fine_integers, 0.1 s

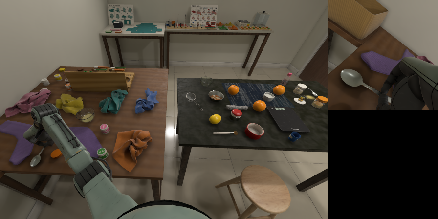R 516 606 19, 0 -1 -100, 11 99 -1, 0, tips 22 45 129, 25 64 130, 8 53 80, -13 50 72. Base. Head 0 44. Camera 112 0 666, 72 0 -70, 0 -100 0
51647,60557,1936,1798,31331,-106,0,2241,4462,12866,2499,6437,13002,779,5271,8037,-1336,5012,7194,0,0,0,8,7695

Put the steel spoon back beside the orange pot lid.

51653,60575,414,1812,31323,-90,28,2397,4860,12654,2509,6233,12940,776,5277,8057,-1335,4949,7193,0,0,0,13,7698
